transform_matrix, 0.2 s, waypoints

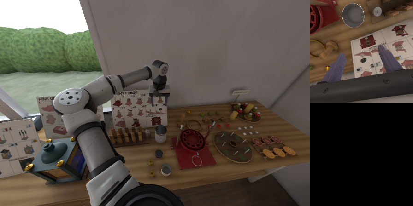R 740 -96 271, 1 -1 -100, 14 99 -1, 69. Base. Head -7 39. Camera 255 -11 676, 77 -9 -63, -12 -99 0
matrix: -0.991 0.135 0.005 0.740 0.135 0.991 -0.012 -0.096 -0.007 -0.011 -1.000 0.271; gripper: 0.069
base: 0.000 0.000 0.000
head: -0.122 0.679

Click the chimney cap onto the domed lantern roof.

matrix: -0.982 0.187 0.013 0.767 0.187 0.982 -0.013 -0.147 -0.015 -0.011 -1.000 0.268
head: -0.124 0.679
